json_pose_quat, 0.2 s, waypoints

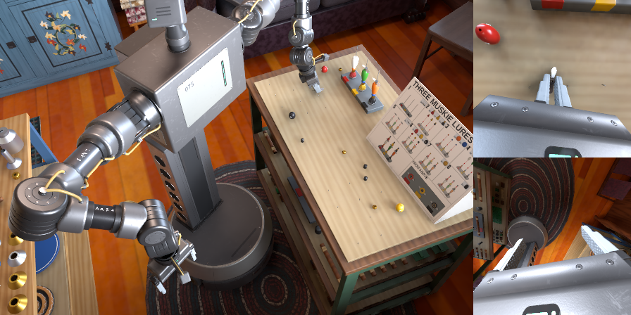R 366 -430 241, 0 0 -100, 0 -100 0, 110. L 172 584 27, 26 27 -93, 71 -70 0, 11. Base. Camera 857 -604 1355, -44 41 -80, 76 64 -9
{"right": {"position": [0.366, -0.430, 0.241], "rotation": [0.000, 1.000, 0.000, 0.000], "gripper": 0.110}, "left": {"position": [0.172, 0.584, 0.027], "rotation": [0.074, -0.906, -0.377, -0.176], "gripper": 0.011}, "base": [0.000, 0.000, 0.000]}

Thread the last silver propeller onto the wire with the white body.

{"right": {"position": [0.365, -0.430, 0.241]}, "left": {"position": [0.172, 0.584, 0.031], "gripper": 0.000}}
